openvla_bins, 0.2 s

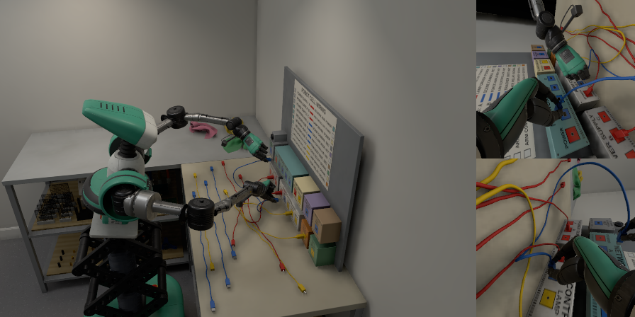R 166 190 1823, 70 55 46, -19 -48 86, 4, tips 16 34 125, 16 59 125, 6 45 63, -10 43 57, -22 41 52. L 128 1 1840, 70 54 46, -20 -47 86, 3, tips 14 -34 124, 15 -60 126, 7 -44 64, -10 -43 57, -22 -41 52. Base. Camera 1091, -1 -88 -48

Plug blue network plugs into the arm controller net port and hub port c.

130 128 128 130 128 125 0 128 128 128 128 128 128 128 128 128 128 128 128 128 128 128 128 128 128 128 128 128 0 128 128 128 128 128 128 128 128 128 128 128 128 128 128 128 128 128 128
